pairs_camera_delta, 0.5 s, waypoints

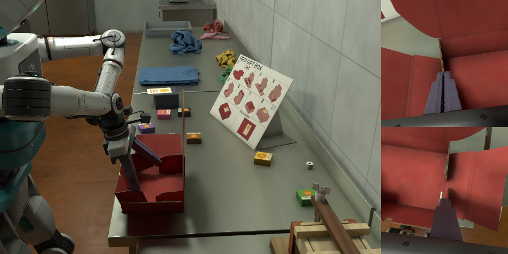R -158 167 1249, 22 87 44, 4 44 -89, 0. L -112 116 1490, 74 61 28, 2 40 -92, 2. Base. Camera 750, -1 -92 -40

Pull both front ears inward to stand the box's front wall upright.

R: position x=+19 y=+15 z=+16 rotation rx=+0.1 ry=-0.2 rz=+0.5 grip=+1 | L: position x=+9 y=+29 z=+14 rotation rx=-0.4 ry=-5.6 rz=+12.5 grip=-2 | base forward=+0 left=+0 turn_left=+0.0
